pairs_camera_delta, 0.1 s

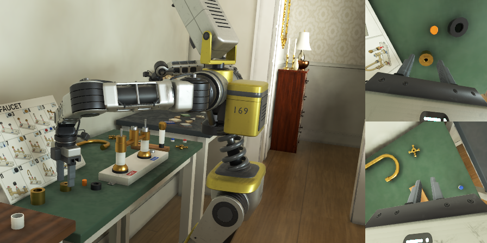R -181 -70 1859, -40 82 42, 57 -13 81, 24. L -382 191 1267, -6 98 20, 71 18 -68, 58. Base. Camera 502, 6 -98 -20

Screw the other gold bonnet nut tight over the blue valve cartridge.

R: position x=+0 y=+0 z=+0 | L: position x=-1 y=+15 z=+2 rotation rx=-0.2 ry=+4.7 rz=+1.0 | base forward=+0 left=+0 turn_left=+0.0
